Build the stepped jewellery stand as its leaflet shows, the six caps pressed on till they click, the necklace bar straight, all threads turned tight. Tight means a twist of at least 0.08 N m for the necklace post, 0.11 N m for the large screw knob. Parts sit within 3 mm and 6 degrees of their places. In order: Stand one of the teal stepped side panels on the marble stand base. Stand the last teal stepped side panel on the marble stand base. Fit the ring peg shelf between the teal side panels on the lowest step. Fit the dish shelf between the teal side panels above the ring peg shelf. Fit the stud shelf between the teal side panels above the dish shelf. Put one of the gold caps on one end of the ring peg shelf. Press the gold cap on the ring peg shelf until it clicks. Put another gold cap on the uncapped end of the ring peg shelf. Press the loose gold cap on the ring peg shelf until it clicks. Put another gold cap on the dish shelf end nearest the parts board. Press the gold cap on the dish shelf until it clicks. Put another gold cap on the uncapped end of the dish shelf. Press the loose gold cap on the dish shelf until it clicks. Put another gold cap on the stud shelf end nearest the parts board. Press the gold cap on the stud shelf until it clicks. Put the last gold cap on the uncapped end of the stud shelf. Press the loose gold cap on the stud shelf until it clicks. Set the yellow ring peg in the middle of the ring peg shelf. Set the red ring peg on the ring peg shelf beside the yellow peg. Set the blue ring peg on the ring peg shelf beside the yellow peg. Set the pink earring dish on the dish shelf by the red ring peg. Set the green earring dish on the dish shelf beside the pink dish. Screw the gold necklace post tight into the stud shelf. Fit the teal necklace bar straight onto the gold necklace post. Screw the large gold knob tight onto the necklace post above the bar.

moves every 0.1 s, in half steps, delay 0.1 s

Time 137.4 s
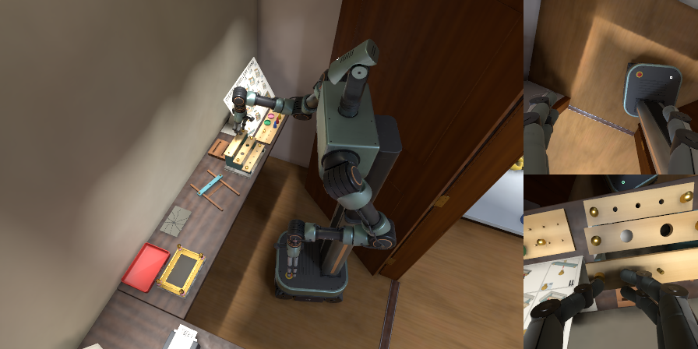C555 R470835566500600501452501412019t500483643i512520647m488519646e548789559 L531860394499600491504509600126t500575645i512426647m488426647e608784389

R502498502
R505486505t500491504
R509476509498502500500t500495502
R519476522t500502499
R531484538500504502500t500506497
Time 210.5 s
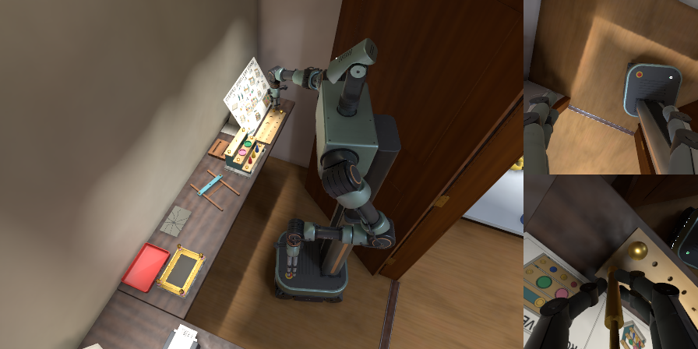C555 R517862644500600500539500408006t500488646i512512647m488511647e559767587 L531859395499600491504509600126t500575645i512426647m488426647e608784389

Rt500502499i500498499m500498499
Rt500505498i500496498m500496498
Rt500508496i500494497m500494497
R502496498t500509496
R502484498t500509496i500493497m500493497
R499470496
R494462483500496500500
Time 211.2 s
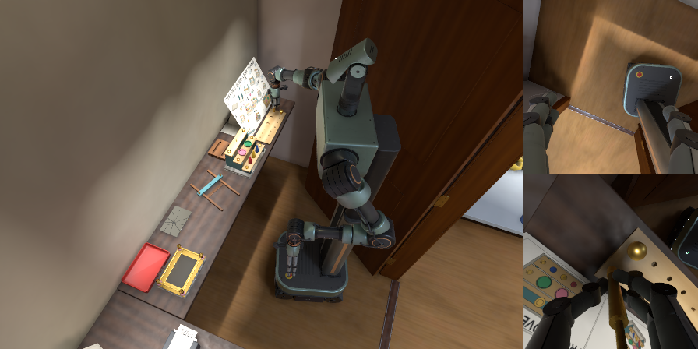C555 R517862644500600500539500408003t500490646i512511647m488509647e560767587 L531859395499600491504509599126t500575645i512426647m488426647e608784389

R489456465500490500500
R480452440500484500500
R473450421500478500500
R468450410498474500500
R465450404498474498500
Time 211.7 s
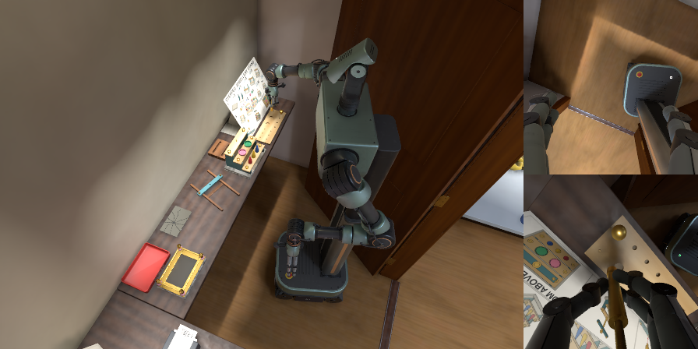C555 R512850633500600501549501413002t500490646i512510647m488509647e573759593 L531859395499600491504509599126t500575645i512426647m488426647e608784389

R463450402498472498500
R463452404498472498500
R465452406498474498500
R465450404498474500500
R463448402498472500500
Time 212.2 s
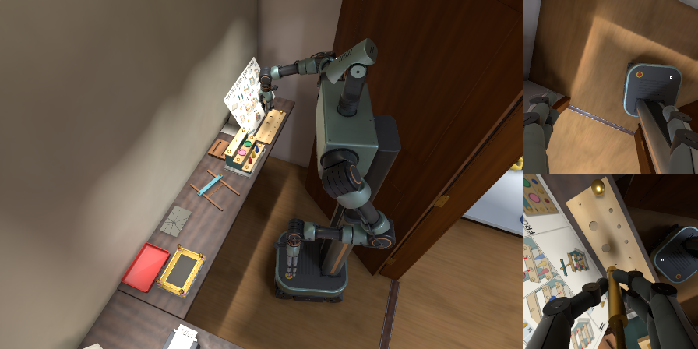C555 R503838608502600500569499428002t500490646i512510647m488509646e575751596 L531859395499600491504509599126t500575645i512426647m488426647e608784389

R463450402498472498500
R463450404498472498500
R465452404498472498500
R467454408498474500500i500493497m500495498
R471460417498478500500
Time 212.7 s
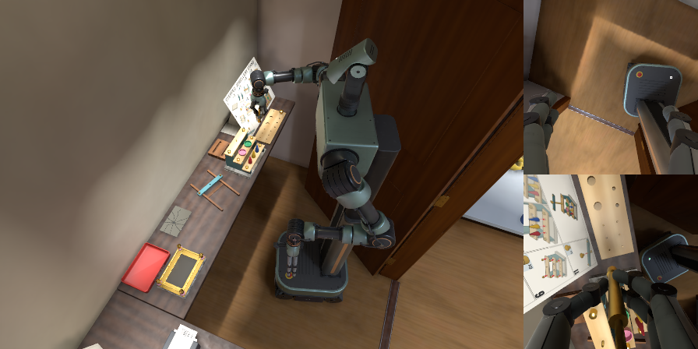C555 R494826585502600500584498446002t500490646i512510647m488508646e570764590 L531859395499600491504509599126t500575645i512426647m488426647e608784389

R478468438500482498500
R484478458500488498500
R493488479
hold
hold
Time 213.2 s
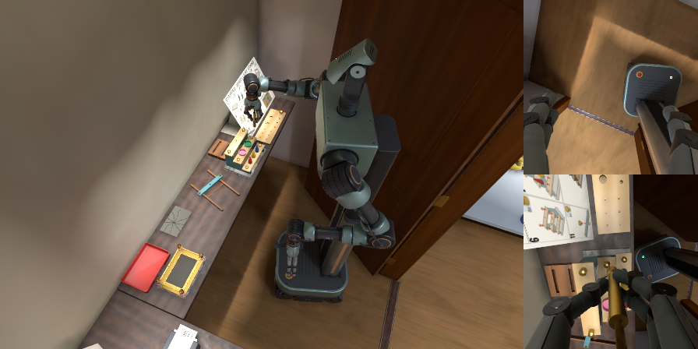C555 R487818568503600499592497460002t500490646i512510647m488508646e562778578 L531860394500600491504509600126t500575645i512426647m488426647e608784389

hold
hold
hold
R502500498
hold
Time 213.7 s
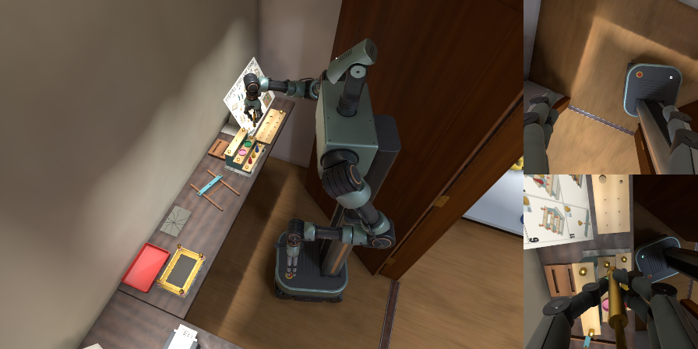C555 R487818568503600499592496460002t500490646i512510647m488508646e561778578 L531859395500600491504509600126t500575645i512426647m488426647e608784389

hold
R502498500
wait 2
B503501505
B510503519
B518505536
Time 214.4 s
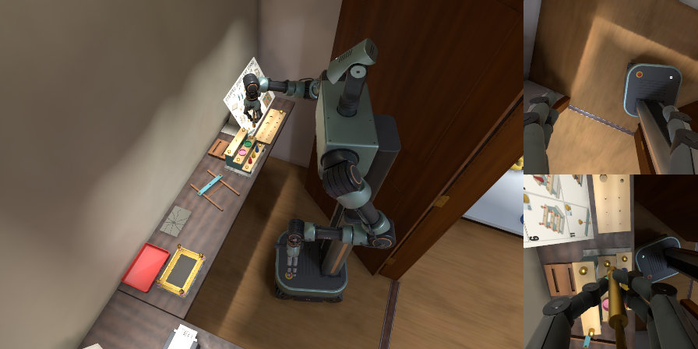C555 R486818567503600499592497461002t500490646i512510647m488508646e561778578 L531859394499600491503509600126t500575645i512426647m488426647e608784389

B523506546
B522506542
B515504529
hold
hold
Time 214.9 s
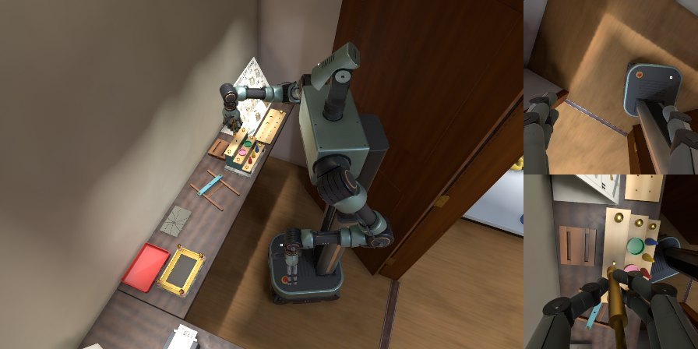C555 R460819551504600500596496473002t500490646i512510647m488508646e535778572 L528860385502600491490509599126t500575645i512426647m488426647e607784391

Ri500492497m500496499
hold
hold
hold
hold
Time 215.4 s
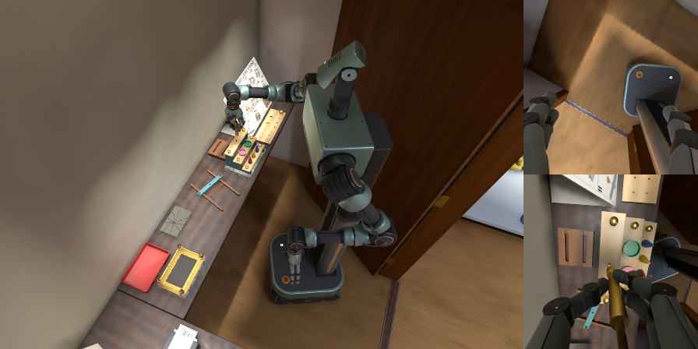C555 R464818552503600499596497473002t500490646i512510647m488509647e536778572 L531859386500600491490509599126t500575645i512426647m488426647e608784391

hold
hold
hold
R504500499500492500500
R500504498500482500500
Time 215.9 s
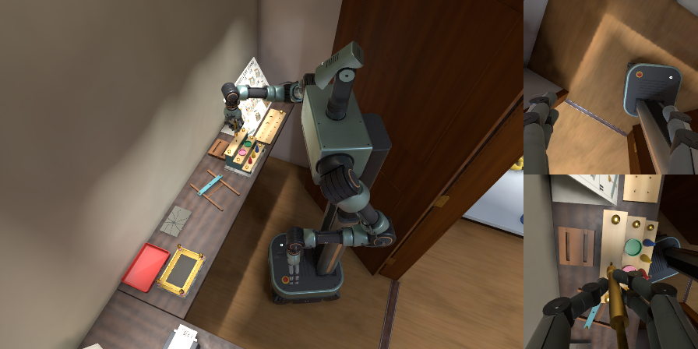C555 R463818552503600500596497474002t500490646i512510647m488509647e535778572 L531859386501600491490509599126t500575645i512426647m488426647e608784391

R500506498500474500500
R502506498500470500500
R504506497500470500500
R504506497500474502500
R504504497500482502500
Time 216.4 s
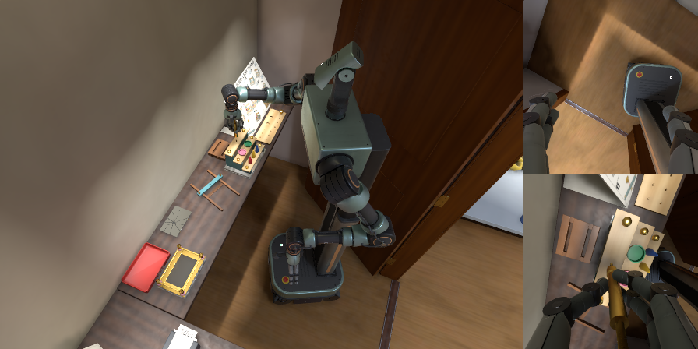C555 R463820551504600500600496495002t500490646i512510647m488509647e536779571 L530860386501600491490509599126t500575645i512426647m488426647e608784391

R502504498500490500500
R502508500
R502514500
hold
R502502498
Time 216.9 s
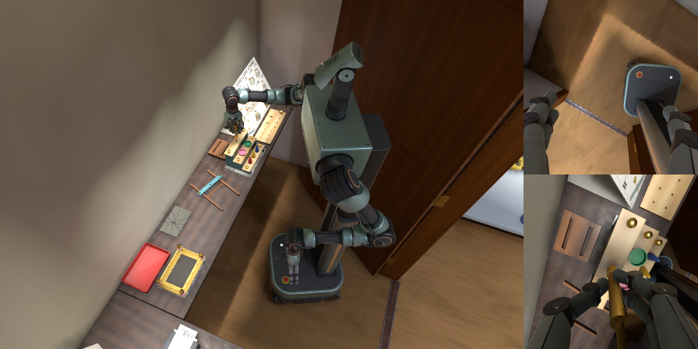C555 R463823551503600500600497504002t500490646i512510647m488509647e537780570 L530859386501600491490509599126t500575645i512426647m488426647e608784391

hold
hold
R502508500498500500500
R500516500496500499500
R502518500
R500514498
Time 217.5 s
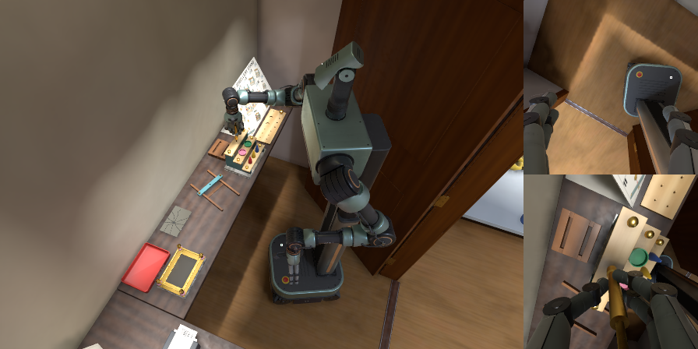C555 R463825552504600499600496504002t500490646i512510647m488509647e537781569 L531859386501600491490509599126t500575645i512426647m488426647e608784391

R502512498
R502508498
R502504500
R502500500
hold
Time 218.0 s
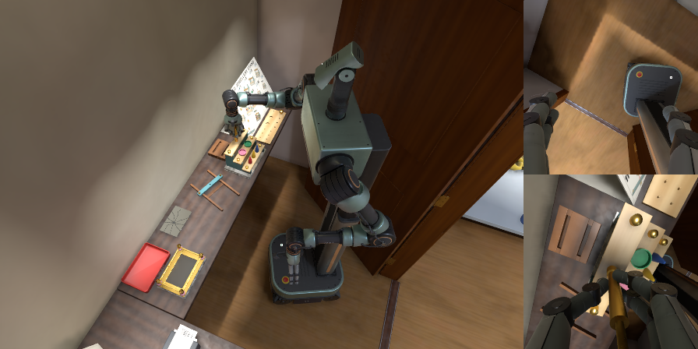C555 R463828551504600499600496504002t500490646i512510647m488509647e538782567 L530859386501600491490509599126t500575645i512426647m488426647e608784391

hold
R502498500500546500500
R502498502500592500500
R505498503498610500500
R505498503498614500500
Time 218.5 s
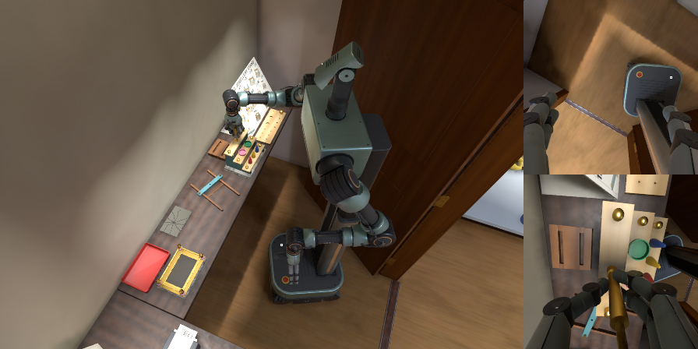C555 R463829552503600497593496462002t500490645i512510647m488509647e538781568 L530860386501600491490509599126t500575645i512426647m488426647e608784391

R504498501500614500500
R504498501500616500500
R506498499500616500500
R506498499500616500500
R506498499500616500500
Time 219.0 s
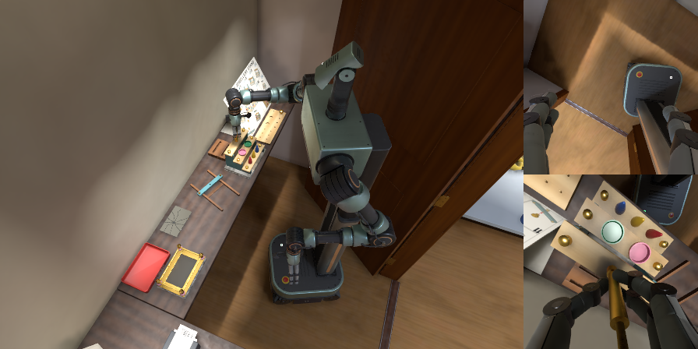C555 R464829552499600495514496401002t500490645i512510647m488509647e541778573 L531859386501600491490509599126t500575645i512426647m488426647e608784391

R506498499500614500500
R506498497500614500500
R505498495500616500500
R503498495500616500500
R503498495500616500500
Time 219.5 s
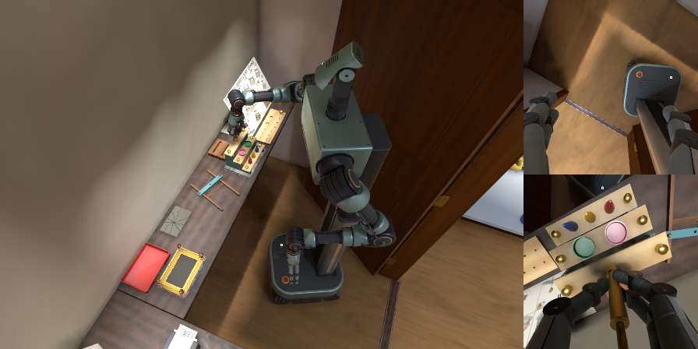C555 R465829552496600498429496430002t500490646i512510647m488509647e544777574 L531859386501600491490509599126t500575645i512426647m488426647e608784391

R501498494500616500500
R501498494500614502500
R501498496500616502500
R501498494500614500500
R499498496500614500500
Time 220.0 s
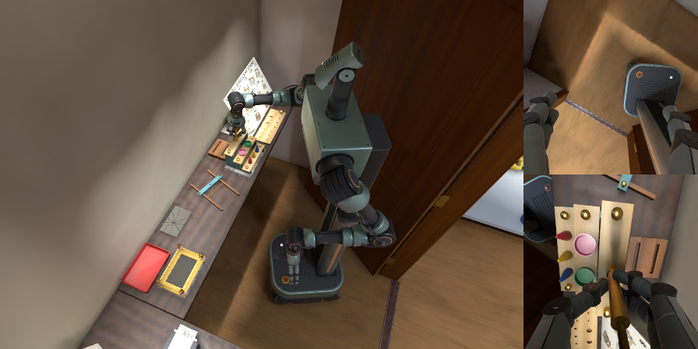C555 R465829551496600504408495538002t500490645i512510647m488509647e543781570 L531859386501600491490509599126t500575645i512426647m488426647e608784391

R497498494500612500500
R497498496500614500500
R497498496500614500500
R498498498500616502500
R498498500500616502500
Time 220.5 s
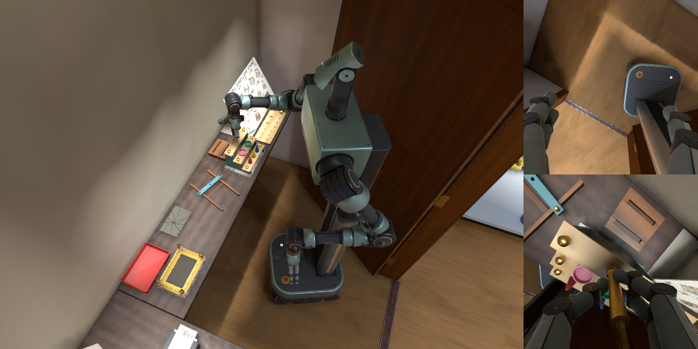C555 R464829550501600505485496599002t500490645i512510647m488509647e540784566 L530859386501600491490509599126t500575645i512426647m488426647e608784391

R498496500500614500500
R496496501500614500500
R498498500500616500500
R498498502500608500500
R500496502500568500500
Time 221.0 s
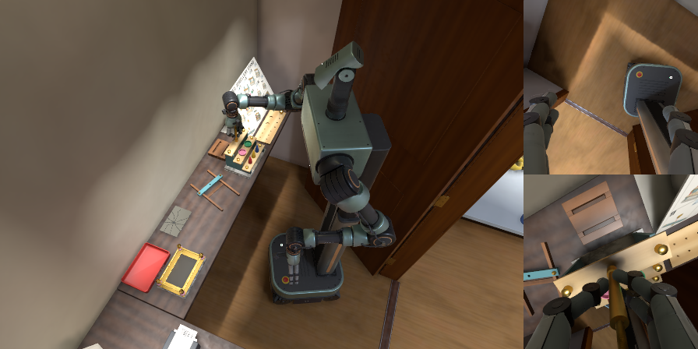C555 R463829551505600501579496562002t500490645i512510647m488509647e537784565 L530859386501600491490509599126t500575645i512426647m488426647e608784391

R502496500500524500500
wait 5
R502496498
hold
hold
hold
Rt500504498i500496498m500497499
Rt500499500i500499500m500499500
Rt500498500i500502500m500502500
Rt500497500i500503500m500503500
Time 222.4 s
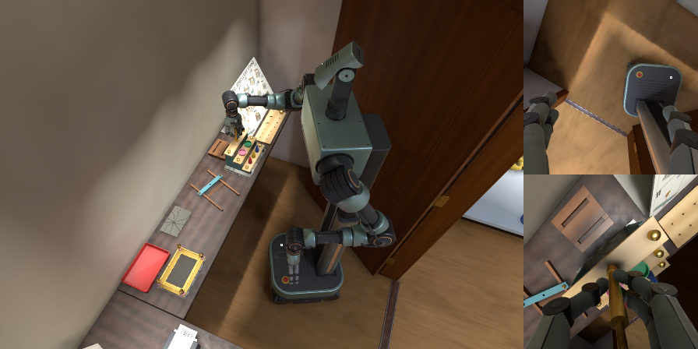C555 R463829551505600500589496545004t500489646i512511647m488509647e537783566 L530859386501600491490509599126t500575645i512426647m488426647e608784391

R502496500500502500500t500497500i500504500m500504500
Rt500495500i500505500m500507500
Ri500505500
Ri500502500
Rm500501500
Ri500499500
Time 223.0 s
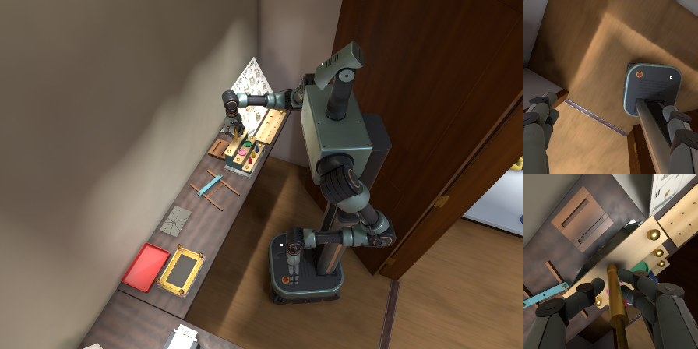C555 R463828551505600500589496545015t500484646i512517647m488516647e537783566 L531860386501600491490509599126t500575645i512426647m488426647e608784391

R502500498500474502500
R503500495500430502500
R505498495500400500500
R505498495500388500500m500499500
R506498497502386500500
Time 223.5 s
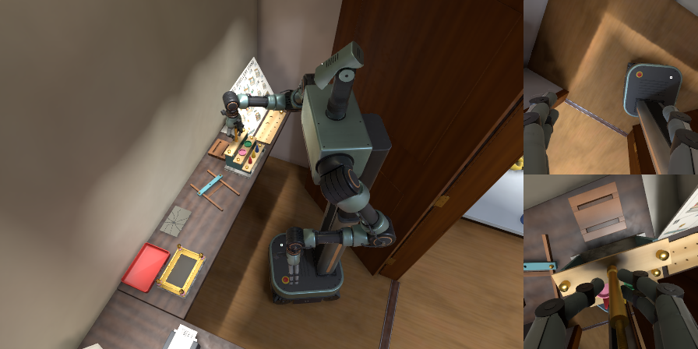C555 R464828550504600502554496584016t500483646i512516647m488516647e538784565 L530859386501600491490509599126t500575645i512426647m488426647e608784391

R506498499502386500500
R506498499500384500500
R506498501500386500500
R506498501500386500500
R506498501500386500500
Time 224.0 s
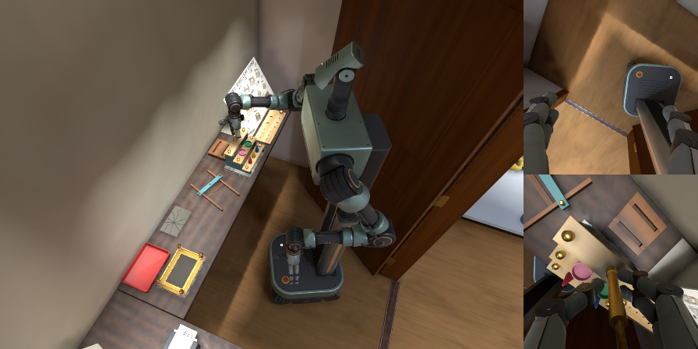C555 R465828551499600505454495589015t500483646i512516647m488516647e540784566 L530860386501600491490509599126t500575645i512426647m488426647e608784391

R505498503500386500500
R505498503500388500500
R503498504500388500500
R500498502500384500500
R501500504500386500500
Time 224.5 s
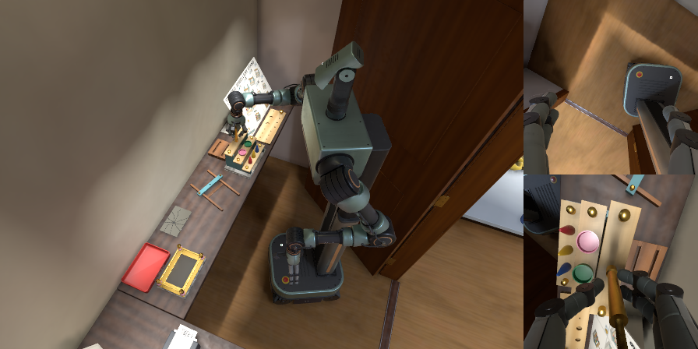C555 R465828552495600502400495504015t500483646i512516647m488516647e543780571 L531859386501600491490509599126t500575645i512426647m488426647e608784391

R501500504500388500500
R498498502500388500500
R498498500500386500500
R498498502502384500500
R498498500502386500500
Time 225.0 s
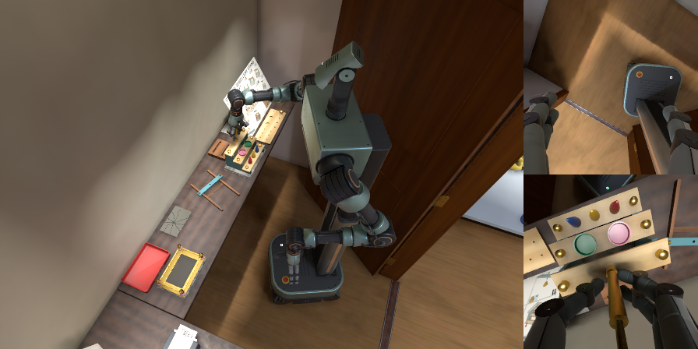C555 R465829552496600497445495416015t500483646i512516647m488516647e543777574 L531859386501600491490509599126t500575645i512426647m488426647e608784391

R498498498500386500500
R498498498500386500500
R496498499500386500500
R497498496500386500500
R497498496500386500500
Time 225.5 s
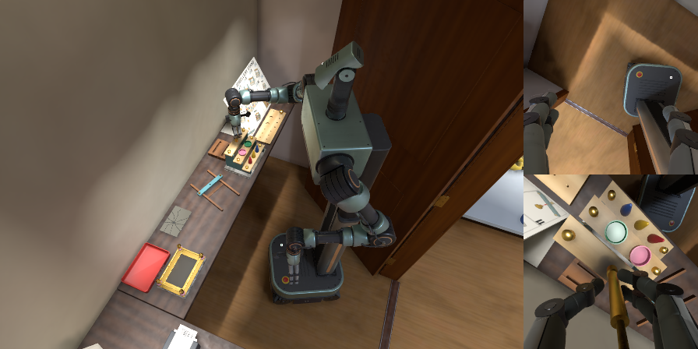C555 R463829552500600495545495411015t500483646i512516647m488516647e541778573 L531859386501600491490509599126t500575645i512426647m488426647e608784391

R499498496500386500500
R499498494500386500500
R501498494500386502500
R501498496500412502500
R502498498502454500500
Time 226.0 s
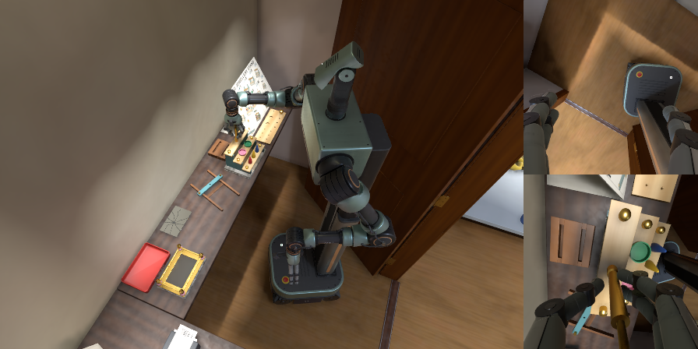C555 R463829551504600497600496493015t500483646i512516647m488516647e538782568 L530860386501600491490509599126t500575645i512426647m488426647e608784391

hold
R502498498500500500500
R502498500
hold
Rt500506500i500494500m500494500
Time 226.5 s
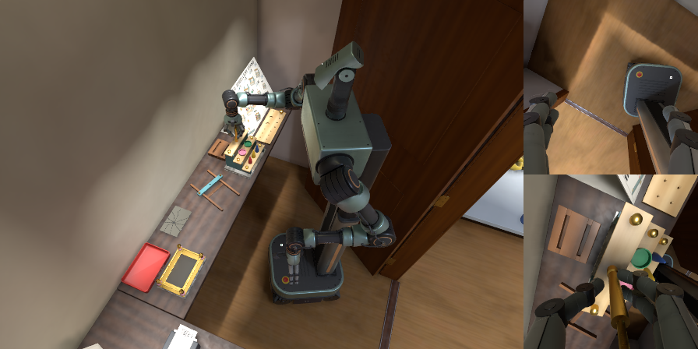C555 R463829551505600498600496504015t500483646i512516647m488516647e537782567 L530859386501600491490509599126t500575645i512426647m488426647e608784391

hold
Rt500506500i500494500m500494500
Rt500506499i500494499m500493499
Rt500502499i500498499m500497499
Rt500506497i500495497m500495497
Rt500511495i500492496m500492496
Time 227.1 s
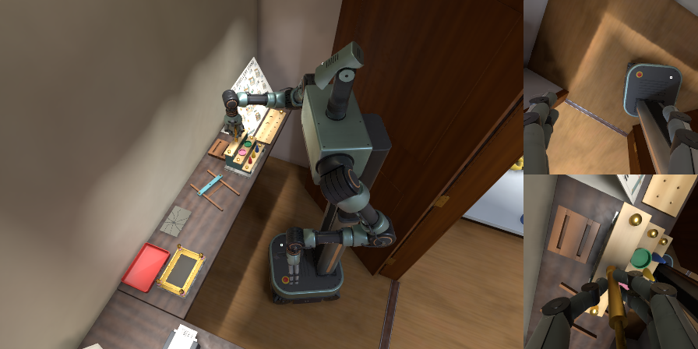C555 R463829551505600498600496503004t500489646i512511647m488510648e537782567 L531859386501600491490509599126t500575645i512426647m488426647e608784391

Rt500514493i500490495m500490495
R502498500500524500500t500513494i500490496m500491496
R502498502500570500500
R503498504500602500500m500492497
R505498503500612502500
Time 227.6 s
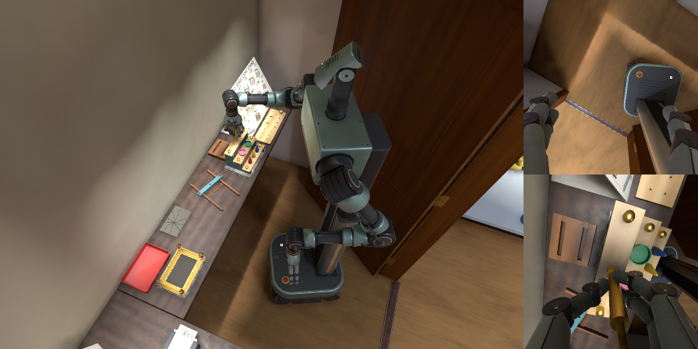C555 R463829552504600497598495481001t500491645i512510646m488508646e538782568 L530860386501600491490509599126t500575645i512426647m488426647e608784391

R504498501500614502500
R506498501500614500500
R506500501500612500500
R506500499500614500500
R506498499498614500500
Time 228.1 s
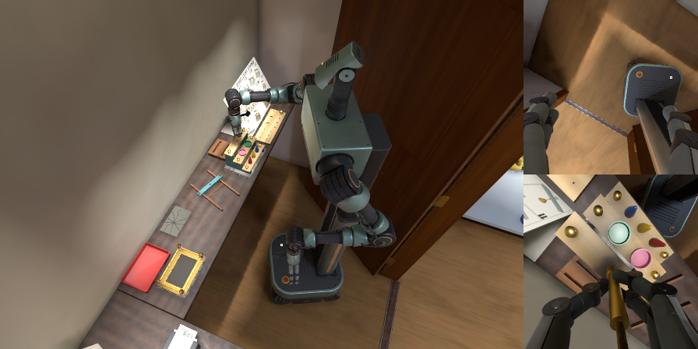C555 R464829552499600496534496406001t500491645i512510646m488508646e541778572 L531859386501600491490509599126t500575645i512426647m488426647e608784391

R506498499498614500500
R506500499500614500500
R506500497500614500500
R503498495500616500500
R503500495500612500500
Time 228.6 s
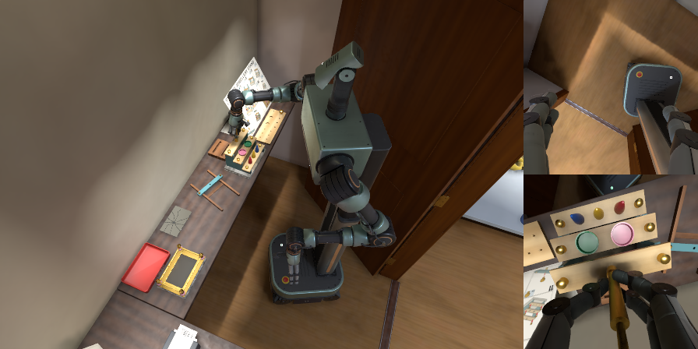C555 R465829552495600498435495424001t500491645i512510646m488508646e544777574 L531859386501600491490509599126t500575645i512426647m488426647e608784391

R503500495500612500500
R503498495500612500500
R501500494500614500500
R499500494500616500500
R499500494500616500500
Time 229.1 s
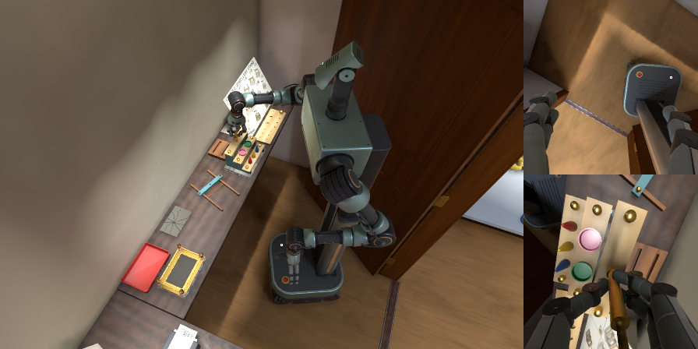C555 R465829551496600503402495517001t500491645i512510646m488507646e544780571 L531859386501600491490509599126t500575645i512426647m488426647e608784391

R499500496500614500500
R498500498500612500500
R497500496500614500500
R498500498500614500500
R496500499500616500500
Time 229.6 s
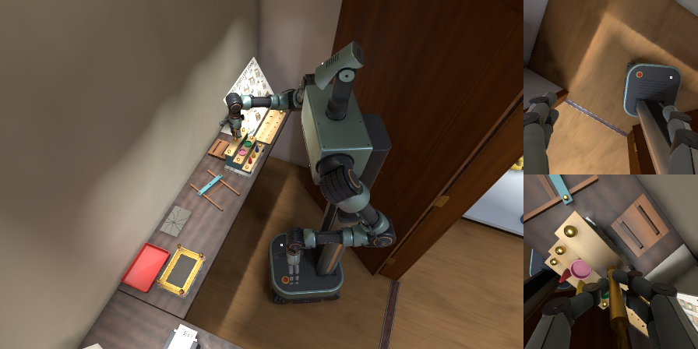C555 R465829551500600505456496590001t500491645i512510646m488507646e541784566 L531859385501600491490509599126t500575645i512426647m488426647e608784391

R498500500500614500500
R498500500500614500500
R498500502500612500500
R498500502500614500500
R500500502500590500500i500490496m500494498
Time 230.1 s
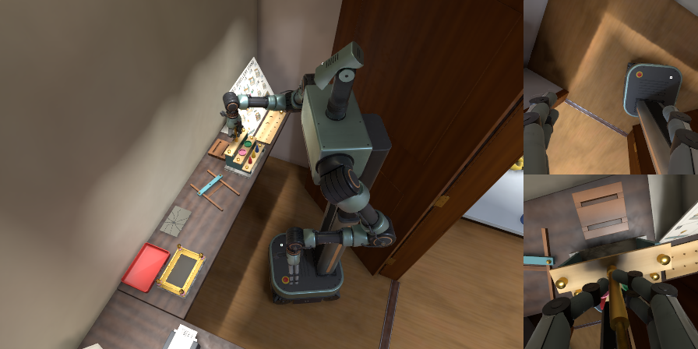C555 R464829551504600502564496577001t500491645i512510646m488507646e538784565 L530860386501600491490509599126t500575645i512426647m488426647e608784391

R500500502500542500500
R502500500
hold
hold
R502500500500500500500t500506497i500495498m500497498
Rt500499500i500499500m500500501
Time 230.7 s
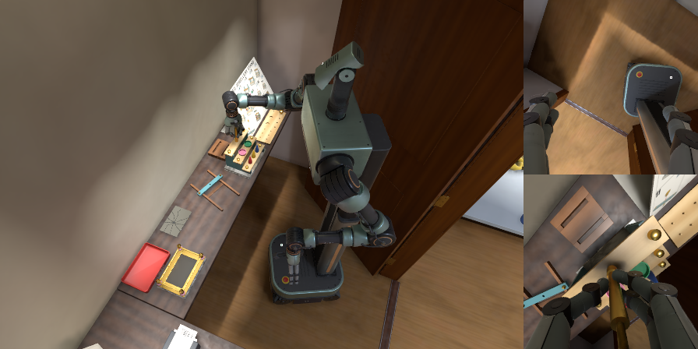C555 R463829551505600500589495545001t500491645i512510646m488508646e537783566 L531860385501600491490509599126t500575645i512426647m488426647e608784391

Rt500498500i500502500m500502500
Rt500498500i500503500m500503500
Rt500497500i500504500m500505500
Rt500497500i500505500m500505500
Rt500497500i500504500m500505500
Ri500501500
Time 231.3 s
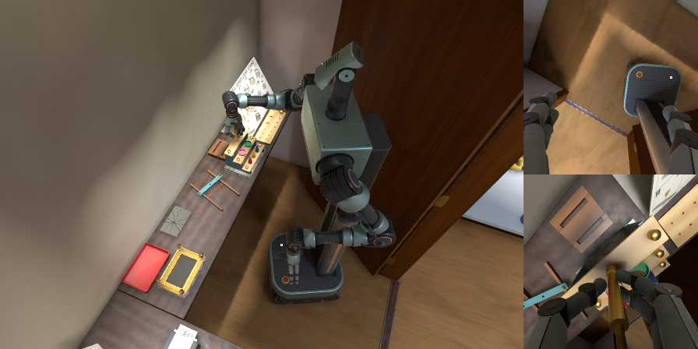C555 R463829551505600500589495544009t500487645i512514646m488512646e537784566 L530860386501600491490509599126t500575645i512426647m488426647e608784391

hold
Rt500499500
R502496498500476502500t500499500i500500501
R503496495500430502500i500501500
R505498495500398500500t500499500
R505498495500388500500m500501501
